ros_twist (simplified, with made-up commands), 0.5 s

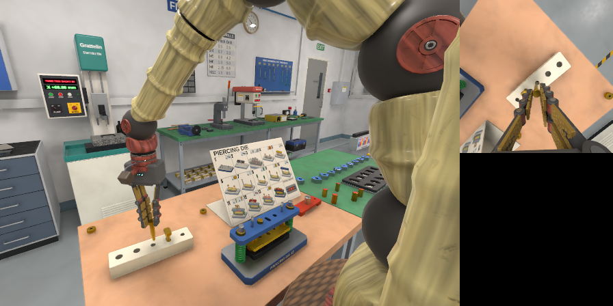R 521 281 133, 1 0 -100, 60 80 0, 16. Base. Camera -44 337 496, 83 -47 -29, -49 -87 1

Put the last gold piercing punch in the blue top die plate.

twist: {linear: {x: -0.090, y: -0.165, z: 0.086}, angular: {x: 0.01, y: -0.01, z: 0.83}}
gripper: {position: 0.000}
cmd_vel: {linear: {x: 0.000, y: 0.000}, angular: {z: 0.000}}
